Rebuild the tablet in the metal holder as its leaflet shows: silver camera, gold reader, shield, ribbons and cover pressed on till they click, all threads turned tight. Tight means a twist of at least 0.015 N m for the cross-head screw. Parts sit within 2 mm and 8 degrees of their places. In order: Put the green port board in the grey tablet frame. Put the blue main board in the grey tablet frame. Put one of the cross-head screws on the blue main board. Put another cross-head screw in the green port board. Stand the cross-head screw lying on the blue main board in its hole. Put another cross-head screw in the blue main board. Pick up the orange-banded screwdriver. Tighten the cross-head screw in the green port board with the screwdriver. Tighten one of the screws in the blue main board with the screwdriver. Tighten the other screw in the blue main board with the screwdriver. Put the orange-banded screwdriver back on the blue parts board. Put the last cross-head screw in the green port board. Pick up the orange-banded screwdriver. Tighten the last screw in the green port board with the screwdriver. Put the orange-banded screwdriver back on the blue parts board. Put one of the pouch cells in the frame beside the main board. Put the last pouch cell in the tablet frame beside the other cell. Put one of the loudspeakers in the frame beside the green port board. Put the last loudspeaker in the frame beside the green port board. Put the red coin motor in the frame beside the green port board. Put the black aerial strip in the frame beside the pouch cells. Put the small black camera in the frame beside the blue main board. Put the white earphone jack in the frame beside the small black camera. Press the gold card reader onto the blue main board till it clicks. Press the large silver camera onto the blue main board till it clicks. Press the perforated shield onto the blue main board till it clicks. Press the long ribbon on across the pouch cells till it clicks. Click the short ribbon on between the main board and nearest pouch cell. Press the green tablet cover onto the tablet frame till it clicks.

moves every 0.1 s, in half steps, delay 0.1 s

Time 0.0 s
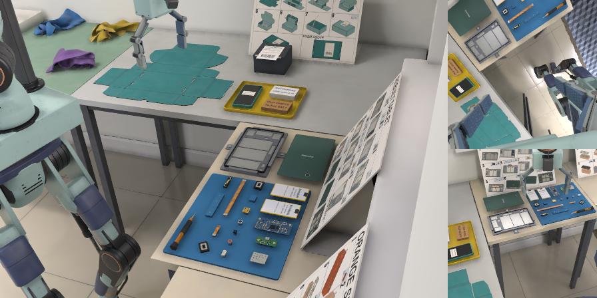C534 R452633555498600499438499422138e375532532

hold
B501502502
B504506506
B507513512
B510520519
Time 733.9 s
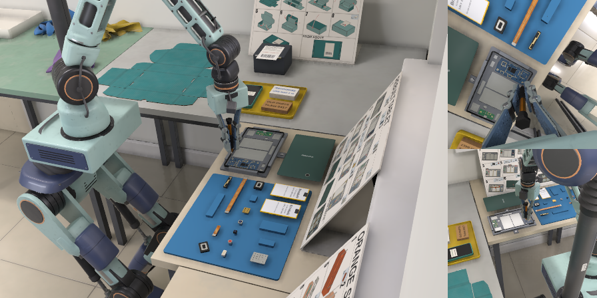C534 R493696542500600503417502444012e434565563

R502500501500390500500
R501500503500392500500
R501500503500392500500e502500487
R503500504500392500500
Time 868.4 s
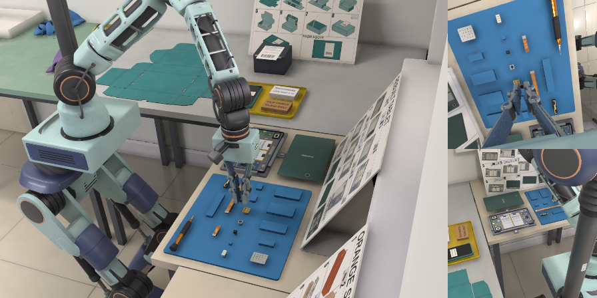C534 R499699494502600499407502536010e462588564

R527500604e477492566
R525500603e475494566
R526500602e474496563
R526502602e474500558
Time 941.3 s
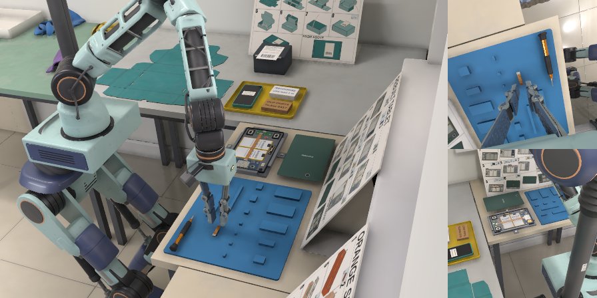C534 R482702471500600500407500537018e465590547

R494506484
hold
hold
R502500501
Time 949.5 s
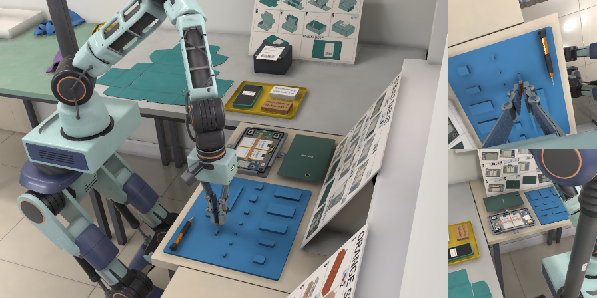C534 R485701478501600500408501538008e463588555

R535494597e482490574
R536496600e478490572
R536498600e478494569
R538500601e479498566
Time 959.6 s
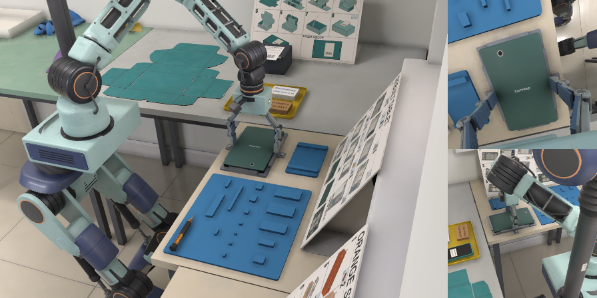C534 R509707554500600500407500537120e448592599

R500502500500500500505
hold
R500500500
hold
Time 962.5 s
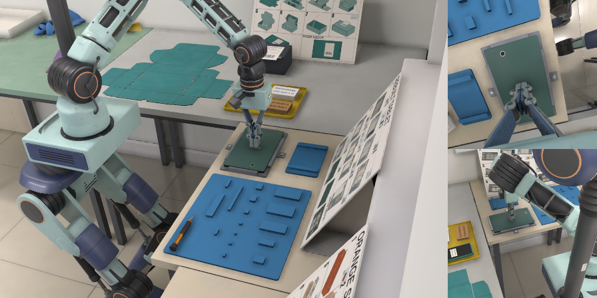C534 R509703554500600500407500537000e447590599

R498510499
R498510499
R498514499e505510504
R498518499e506512505
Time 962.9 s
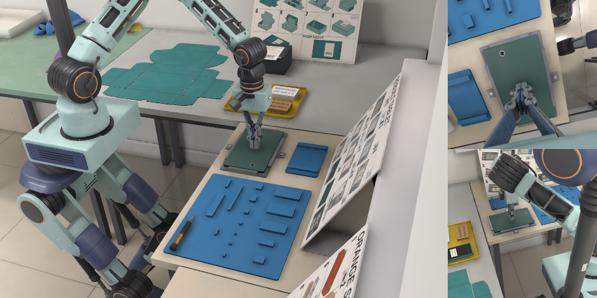C534 R509704554501600500407501537000e447591599

R498522499e507512503
R498526499e508512502
R498526499e508512502
Re508512502
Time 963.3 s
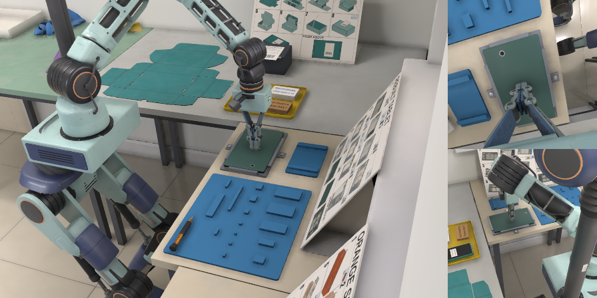C534 R509704554501600500407501537000e448591599

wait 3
R498514499
R498500499499500502540
R498480499500500500540
R500456500500500500540
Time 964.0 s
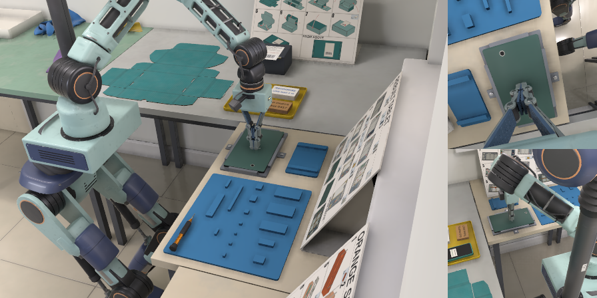C534 R509704554501600500407500537006e446590599

R500434500500500500540
R501424498500500500540e472472498
R500428500500500500539e474476499
R501438503e478478496
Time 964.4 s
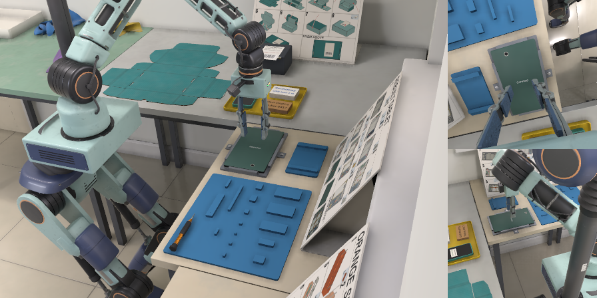C534 R509689553501600500407501537063e440584598

R500450500e485484495
R500464500
R500482500
hold
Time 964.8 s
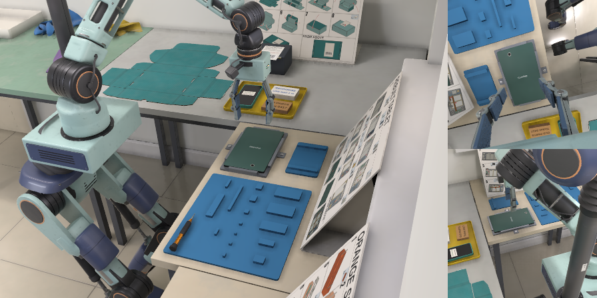C534 R509679554501600500407501537080e437581597

hold
hold
hold
hold
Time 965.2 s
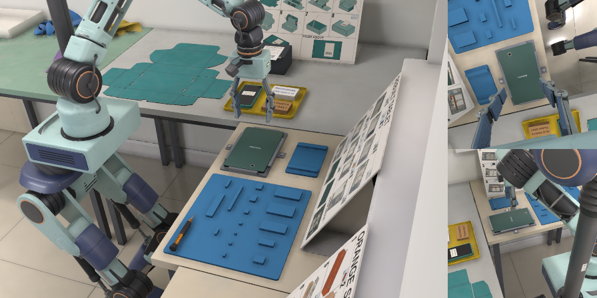C534 R509679554501600500407501537080e437581597

hold
hold
hold
hold
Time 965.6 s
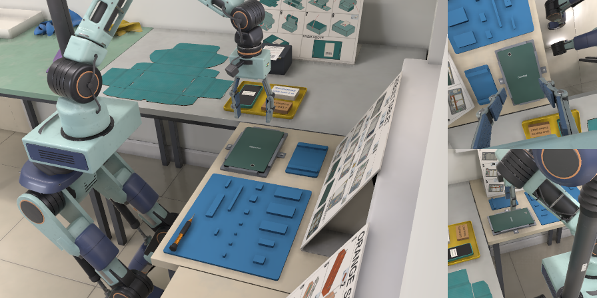C534 R509679554501600500407501537080e437581597

done
